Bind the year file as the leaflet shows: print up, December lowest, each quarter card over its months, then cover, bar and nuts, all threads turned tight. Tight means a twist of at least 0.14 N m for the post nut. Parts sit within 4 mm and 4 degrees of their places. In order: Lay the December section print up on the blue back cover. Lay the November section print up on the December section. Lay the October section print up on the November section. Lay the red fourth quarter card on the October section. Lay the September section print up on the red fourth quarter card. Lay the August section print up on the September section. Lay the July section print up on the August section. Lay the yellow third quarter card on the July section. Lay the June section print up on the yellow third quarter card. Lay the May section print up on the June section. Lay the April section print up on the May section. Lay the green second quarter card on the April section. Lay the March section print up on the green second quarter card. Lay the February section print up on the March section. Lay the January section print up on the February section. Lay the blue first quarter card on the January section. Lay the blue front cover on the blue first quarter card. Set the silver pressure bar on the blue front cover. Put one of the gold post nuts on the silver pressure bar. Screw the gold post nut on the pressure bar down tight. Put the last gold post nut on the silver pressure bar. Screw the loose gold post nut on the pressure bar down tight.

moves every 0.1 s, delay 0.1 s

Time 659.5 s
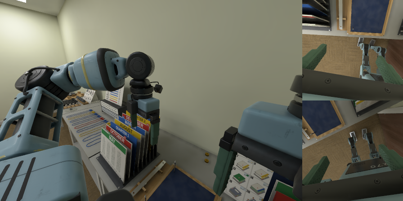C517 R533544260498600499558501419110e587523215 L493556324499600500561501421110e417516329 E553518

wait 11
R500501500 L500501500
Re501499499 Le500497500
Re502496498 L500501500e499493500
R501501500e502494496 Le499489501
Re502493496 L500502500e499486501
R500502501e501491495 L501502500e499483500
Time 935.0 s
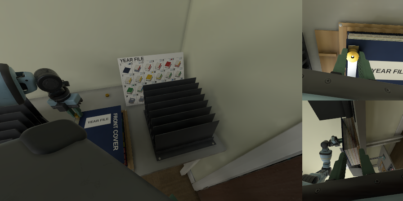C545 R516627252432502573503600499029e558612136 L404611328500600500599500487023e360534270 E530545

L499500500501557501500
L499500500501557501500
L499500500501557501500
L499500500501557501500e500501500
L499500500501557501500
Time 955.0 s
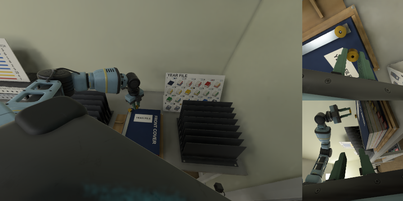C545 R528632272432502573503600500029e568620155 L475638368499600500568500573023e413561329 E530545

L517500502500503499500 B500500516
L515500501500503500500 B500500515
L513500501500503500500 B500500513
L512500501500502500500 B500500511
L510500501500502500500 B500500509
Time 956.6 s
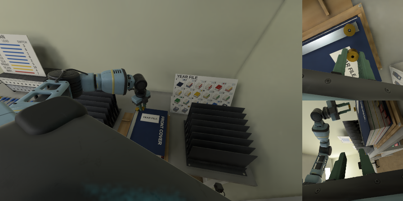C545 R528632272432502573502600500029e568620155 L481639361502600500569499573023e412562328 E530545

L476500449498489497500
L475500448498489498500e464492481
L474500448499489501500e469491482
L474499448500489503500e473494483
L474500449499489503500e477497483
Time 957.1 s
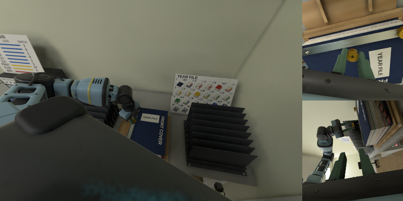C545 R528633272432502573503600500029e568620155 L469639333504600500552498585023e394559319 E530545

L478502456499489503500e482498486
L483504465500491503500
L488508476499494502500
L493508486499496501500
L497505493
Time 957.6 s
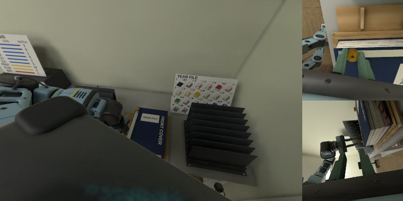C545 R528633272432502573503600500029e568620155 L459641314500600500538500592023e388559313 E530545

hold
hold
hold
L503500499
L506500498
L510501496
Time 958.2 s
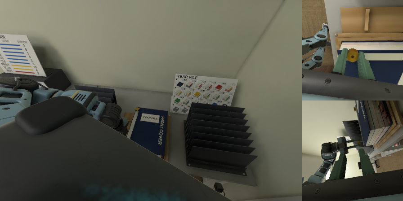C545 R528633272432502573503600500029e568620155 L459642312500600500537500593023e389560314 E530545

L513501494
L511501495
L507501497
L503502499
L501503500
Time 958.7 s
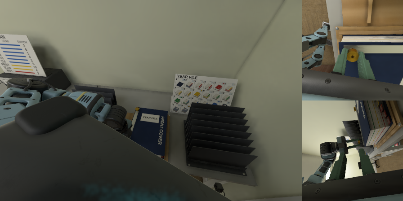C545 R528633272432502573503600500029e568620155 L464643310499600500537500593023e393563317 E530545

L500504500500500499500
L500503499
L500503500
L500502500
L500501500
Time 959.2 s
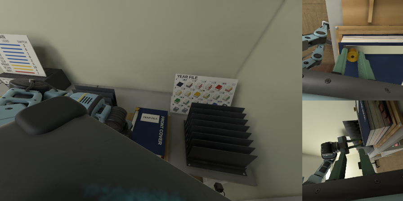C545 R528633272432502573503600500029e568620155 L464644310500600500537500593023e393563317 E530545

hold
hold
L500501500501524500500
L500502500501549500500e503496504
L500503500501559500500
L500503500501559500500
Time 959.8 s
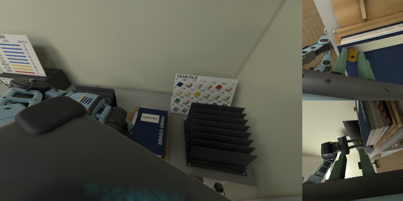C545 R528632272432502573502600500029e568620155 L464644310500600500575500566023e393562317 E530545

L500504500501559500500
L499504501501560500500e504496503
L499504501502559500500e504495504
L499504501502559500500e504496503
L499504500501560500500e503497503
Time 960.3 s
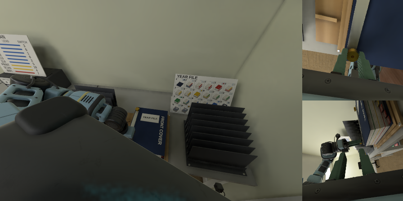C545 R528632272432502573502600500029e568620155 L464644310500600500593500462023e394560319 E530545

L499504501501560500500e504496503
L499504501501559500500
L499504501501559500500
L499504501501559500500
L500504501502560500500
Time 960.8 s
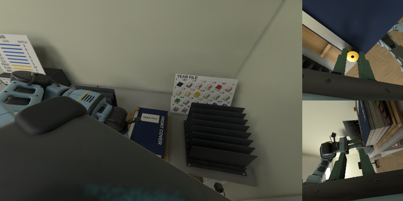C545 R528633272432502573502600500029e568620155 L464645310500600500507500400023e396558320 E530545

L500501500502559500500e505494504
L500499500501559500500
L500499500501559500500
L500499500502559500500
L500499500502559499500e504492504
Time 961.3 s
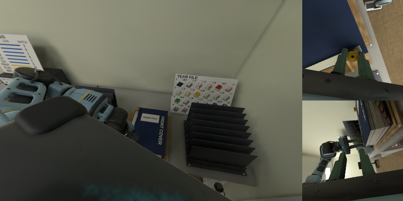C545 R528633272432502573503600500029e568620155 L464646310499600499414499449023e398555322 E530545

L500499500501560499500
L500499500501560499500
L500499500501559499500
L500499500501559499500e504491503
L500499500501559499500
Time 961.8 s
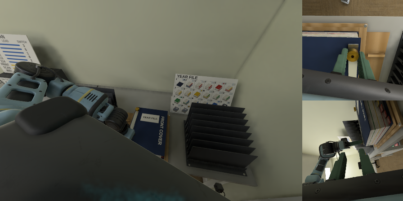C545 R528632272432502573503600500029e568620155 L464646310500600500417500555023e401551324 E530545

L500499500501559500500
L500499500501555500510
L500499500501535499500
hold
hold
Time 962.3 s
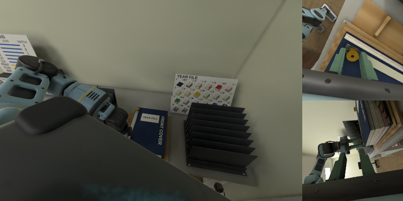C545 R528632272432502573503600500029e568620155 L464646310500600500488500599033e402548325 E530545

L500500500500496500500
L500500500500476500500e494508496
L500500500499455500500
L500501500499444501500
L500500500499441501500
